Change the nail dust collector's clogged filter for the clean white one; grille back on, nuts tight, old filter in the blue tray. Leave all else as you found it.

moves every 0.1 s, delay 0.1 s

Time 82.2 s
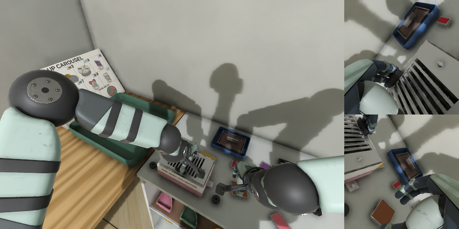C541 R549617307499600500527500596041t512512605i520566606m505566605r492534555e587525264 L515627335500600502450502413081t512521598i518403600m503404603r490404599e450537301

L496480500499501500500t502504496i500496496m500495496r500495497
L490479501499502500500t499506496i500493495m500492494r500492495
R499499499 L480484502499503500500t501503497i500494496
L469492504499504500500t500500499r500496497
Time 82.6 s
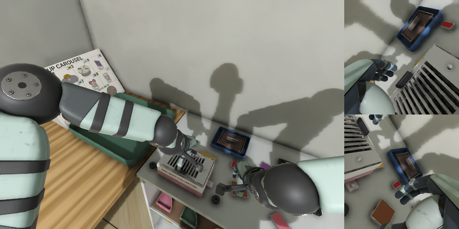C541 R549617307499600500527500596041t512512605i520566606m505566605r492534555e586525264 L513621335500600501449501414081t512525595i518400597m503400600r490400596e446533298

L458499507500505500500
L448502508500507500500t501499501
L446501508500508500500e442514490
L452501507500507500500
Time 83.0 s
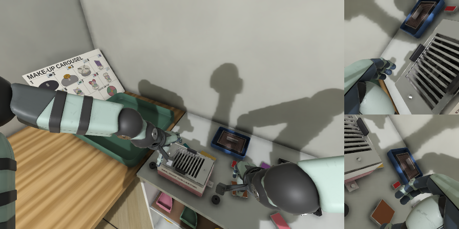C541 R549617307499600500527500596041t512512605i520566606m505566605r492534555e586525264 L497619338500600500443500418081t512525594i518397595m503396597r489396594e428534296

L463501505500505500500
L475500503500504500500
L486499502
hold
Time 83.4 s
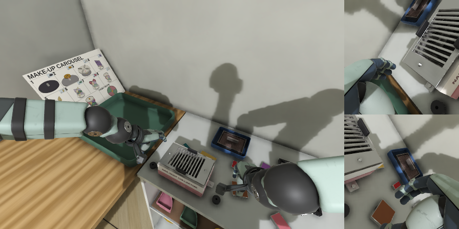C541 R550617307500600500527500596041t512512605i520566606m505566605r492534555e587525264 L480620340500600500436500423081t513524595i518397595m503396597r489396593e412539291

L499500500
hold
L500499499
Li500501501
Lt500497502i501504503m500502501r500507503
Lt500493505i502509506m501507504r500536504
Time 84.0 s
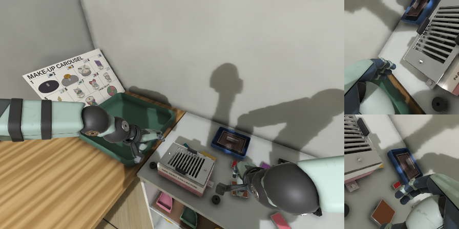C541 R549617307500600500527500596041t512512605i520566606m505566605r492534555e587525264 L480620340500600500436500423081t513524595i518397596m503396597r489396594e410539290

Lt500489507i502512507m502511507r501564484
Lt502489506i501510506m502512507r502559463
Lr502532462
Lt499496502r501509475
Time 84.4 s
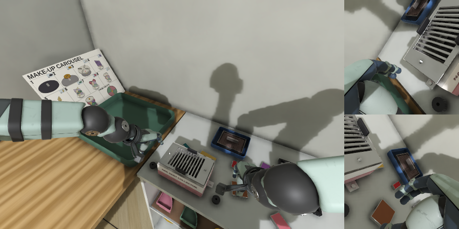C541 R549617307500600500527500596041t512512605i520566606m505566605r492534555e587525264 L480620340500600500436500423081t514513602i520408603m505408604r491463572e410539290

hold
Lr500501496
R496502498 L500503499t500491501i500504501m500504500
R490505498500502500500 L500510499t500488501i500507501m500508500
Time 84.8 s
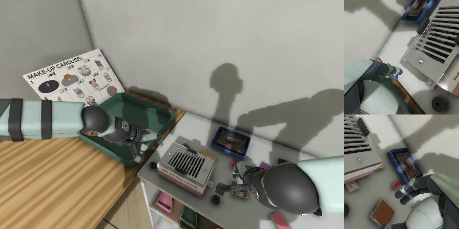C541 R549617307500600500527500596041t512512605i520566606m505566605r492534555e587525264 L480620340500600500436500423081t512511603i520411604m505410605r491466556e410539290

R481511498500504499500 L500516499t500487501i500509501m500511500
R474518498500505499500 L500519499i500510500m500511500
R475525498500505500500 L500519499t500494501i500510500m500511501
R483530498500504500500 L500519499i500511500m500511500
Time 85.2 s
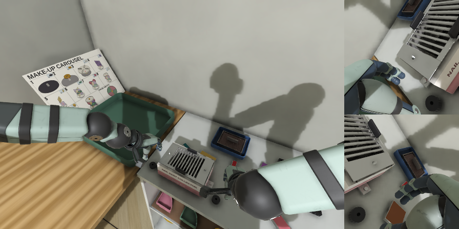C541 R541623307500600500532500595042t512512605i520566606m505566605r492534555e574525271 L480627340500600500436500423061t512497607i519422605m505423605r491466556e411542293

R492530497e477522526 L501518499500501500500t500498498i501505500m500505500
R498523498 L501516499t500495499i500505500m500505500
R501514498 L501511498t500502500i500501500m500501500
L501505498t500496500i500505500m500505500r500500499
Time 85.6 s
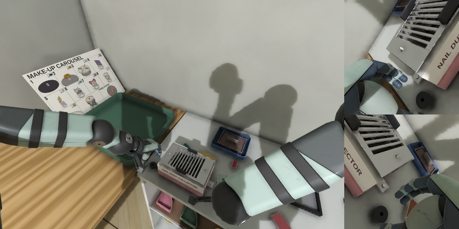C541 R538633306500600500534500594042t512512605i520566606m505566605r492534555e563532281 L480634340500600500435500424051t512493605i520430605m505430605r491466556e412545295

Lt500499500i500501500m500501500
R500499499 Lt500497500i500502500m500501500
Lt500497500
Lt500494499i500504499m500503499
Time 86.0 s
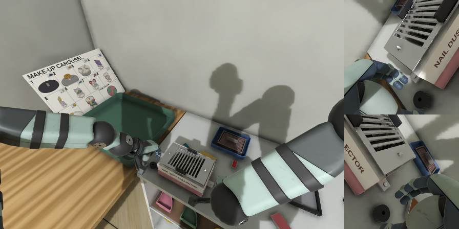C541 R538634306501600500534500594042t512512605i520566606m505566605r492534555e562533282 L480635340500600500435500424046t512491605i520433605m505433605r491466555e412546296

Lt501485498i500508499m500508498r500500498
R501500499 L502499499t500499500i500499500m500499500r500500501
R502500499 Lm500497501r500500501
hold
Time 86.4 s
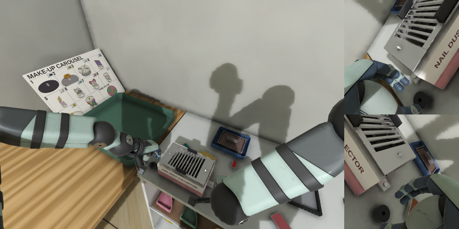C541 R538634306501600500534500594042t512512605i520566606m505566605r492534555e562533282 L480635340500600500435500424034t513483604i520436605m505436604r491466555e412546296

hold
R500499499
R500500499t500502500i500498500m500498500 L500501499t500498500i500502500m500502500
R500507499t501505500 L500508498t500496500i500501500m500501500
R499516499t501511499i500496499m500496499r500500498 L500515497t501491499i500504500m500504499r500500499
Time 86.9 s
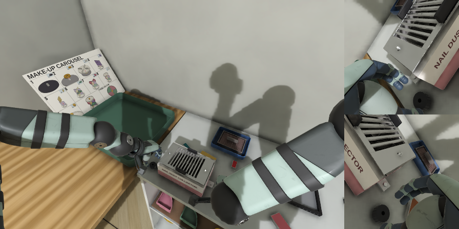C541 R538635307500600500534500594040t512513605i520566606m505565605r492534555e562533282 L480636340500600500435500424040t512487605i520434605m505434605r491466556e413546296

R499519499t500502500i500499500m500499500r499500500 L500518497t500499500i500501500m500501500r501500500
R499517499500500501500t499500500i500498500m500499500r500500501 L500516498t500499500i500501500m500501500r501500500
R500510498t500501500i500496500m500496500r500500501 L500510498t500498500i500504500m500504500
Rt500504500i500492500m500492500 Lt500496500i500507500m500508500
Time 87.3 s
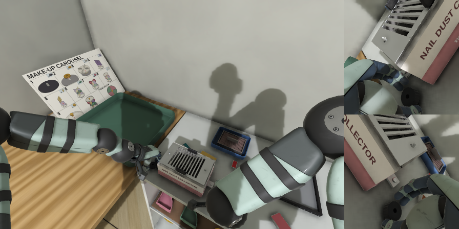C541 R538642306500600500534500594033t512517604i520563605m505563605r491534555e559539286 L480643340500600500435500424035t513483605i520436605m505436605r492466555e413550298

Ri500495500m500495500 Lt500496500i500510500r499500500
Rt500504500i500495500m500496500 L500499499t500496500i500505500
Rt500504500i500496500m500496500 Lt500496500i500504500m500504500
Rt500501500i500499500m500499500 Lt500498500i500501500m500501500
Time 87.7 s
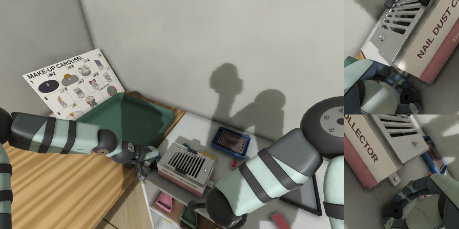C541 R538642306500600500534500594023t513521604i520556605m505557605r492534555e559539287 L480643340500600500435500424023t513479605i520444605m505443605r491466555e413551299

Rt501508498i500497499m500497499r500500499 Lt500492498i500504499m500504498r500500499
R500500499t501515496i499494498m500494497r500500497 Lt501486496i499507498m500507497r500500497
Rt501516495i499493498m500493497 Lt501484495i499508498m500508497
R500498499t501516495i499491498m499491497 L501498499t501484495i499509498m499509497
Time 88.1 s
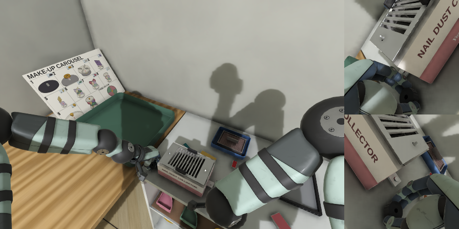C541 R538642306500600500534500594020t513523604i520555605m505556605r492534554e559539287 L480643340500600500435500424020t513478604i520446605m505444605r491466554e413551299

R501490499r500500498 L501491499t501487496i499507498r500500498e497499498
R501480499r500500498 L500482499t500490497i499506498m500507498r500500498
R500466499m500492497r500500498 L500470499r500500498
R500457498 L501462498t500489497r500500498
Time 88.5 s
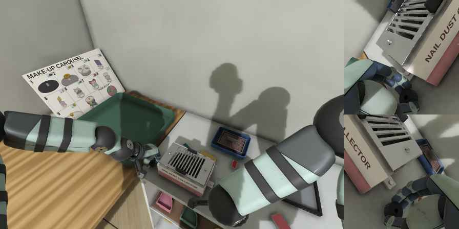C541 R538637306500600500534500594019t513523604i520555605m505556605r492534551e560536284 L480638339500600500435500424020t513478604i520447605m505444605r491466551e412549297

R500456499500499500500r500500498e522472471 L501458499i499504499r500499498
R500462500500497500500e523480475 L503461499500498500500
R500473503500493500500e523490482 L508470501500495500500t501488497r500499498
R499483506500488500500r500501498e524498488 L515479503500492500500
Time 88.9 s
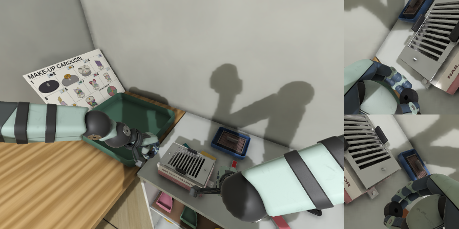C540 R537620307500600500531500595019t513523604i520555605m505556605r492534549e568525273 L480622340500600500437500423020t513478604i520447605m506444605r491465549e411541292

R497492509500482500500e530507494 L525489505500487500500
R496497511500475500500 L532496506500482501500
R495500512500470501500 L533501505500482501500r500499499
R495500513501468501500r500501499 L528501504501485500500
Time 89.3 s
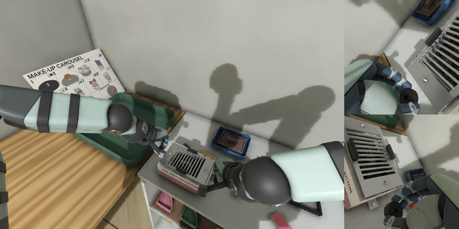C541 R536617310500600500508500600019t513523604i520555605m505556605r492535548e581526269 L489618342500600500451500413020t513478604i520446605m506444605r491465548e424534294

R494500514501468500500 L518505501501490500500
R493499514501467500500 L508507500500494500500
R492499514501467500500 L502505500
R493500514501467500500
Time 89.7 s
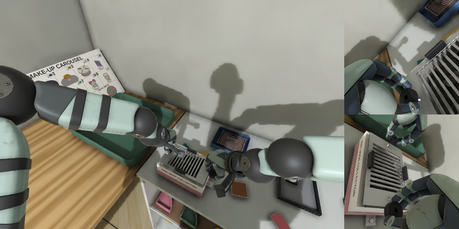C541 R533617317499600500458500591019t513523604i520555605m505556605r492536547e596536267 L497621343500600500466500406020t513478604i520446605m506444605r491464547e436533297

R493500514501467500500e510520505 L499500499
R494500513501469500500e504516508
R495499510501475500500e499510509
R496500507500481500500
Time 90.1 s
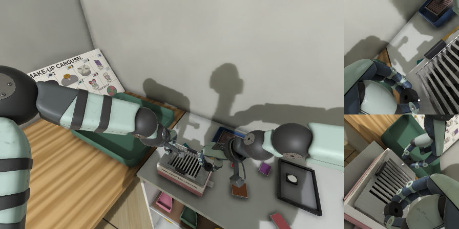C541 R530618323499600500423500564019t513523604i520555605m505556605r492536547e601544268 L497621343500600500466500406020t513478604i520446605m506444605r491464547e436533298

R497505504500488500500
R498508502500493500500
R499506500
hold
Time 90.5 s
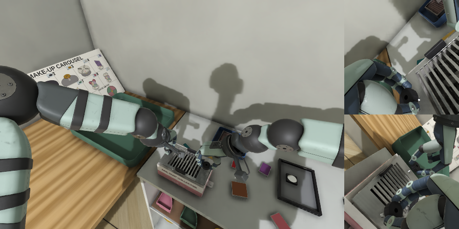C541 R529620325499600500414500550019t513523604i520555605m505556605r492536547e600546271 L497621343500600500466500406020t513478604i520446605m506444605r491464547e437533298

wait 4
R499499499 L499500499
hold
hold
R499499499 L499499499
hold
hold
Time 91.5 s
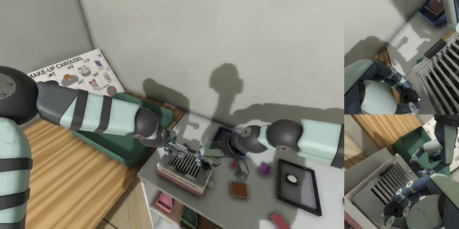C541 R529620325499600500414500550019t513523604i520555605m505556605r492536547e600546271 L497621343500600500466500406020t513478604i520446605m506444605r491464547e436534298

R500501498 L501501499
R501503496 L502503498
R501504497 L502504498
R500504499 L501504500
R499504501 L499503502
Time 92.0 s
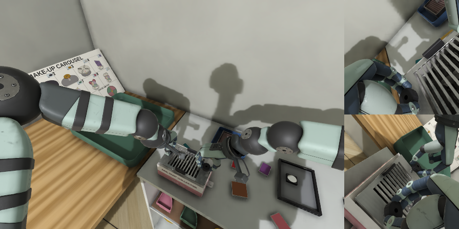C541 R530621324499600500414500550019t513523604i520555605m505556605r492536547e601547271 L497622343500600500466500406020t513478604i520446605m506444605r491464547e437534298

R498503502 L498503503
R498503501 L498503502
R499503499 L499503499
R500499499t500515496i498491497r500501500 L500499499t500486497i500506499
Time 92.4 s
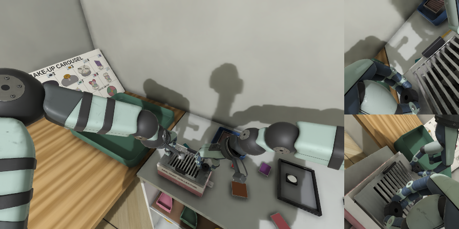C541 R529623325499600500414500550019t513523604i520555605m505556605r492536547e600548272 L497624344500600500465500406020t514478604i520447605m506445605r491464547e437535299

R500498500 L499499500t500484496i499506498m499507497
hold
hold
hold
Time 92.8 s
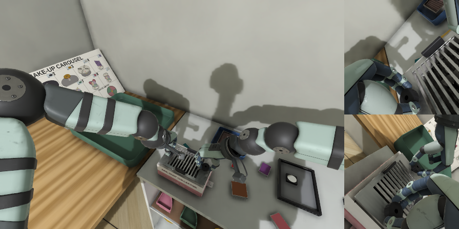C541 R529623325499600500414500550019t512523604i519554605m505555605r492537547e600548272 L497624344500600500465500406020t514478605i520447605m505445605r491464547e437535299

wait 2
Rt502516495 L499499501t500482494i500506498m500507497
hold
R499500499 L498499502t500482495
R499501500 Lt500483495
R499502499500502499500 L499501500501501499500
R499503498500506499500 L499503499501505499500
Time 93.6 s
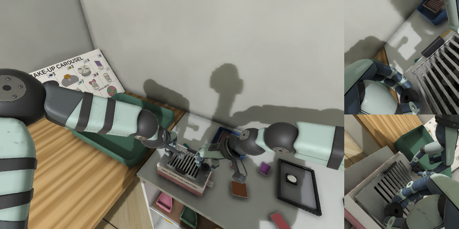C540 R529623325499600500414500550019t512523604i519554605m505555605r492537547e600548273 L497624344500600500465499406019t514478604i520448605m505445604r491464547e437535299

R499502498500516500500 L499503499500516500500
R499500499501528500500 L499503500500528500500
R499500499500537500500 L499502500500538500500
R499501499500542500500 L499502500500543500500
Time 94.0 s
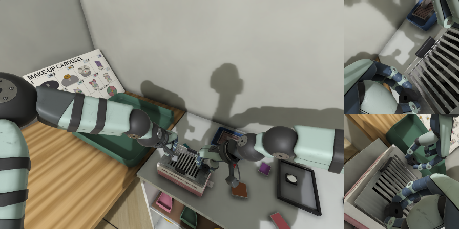C540 R529624325500600500427500568019t511523604i519554605m505555605r492537547e599547273 L497625344500600500446500416018t514478604i520448604m505446604r491464547e431537300

R499501499500540500500 L499502500500541500500
R499500499500534500500e467485514 L499501501500535499500
R500497499500522500500t505516495 L500499501500523499500
R500495499500511500500 L500496501500512500500
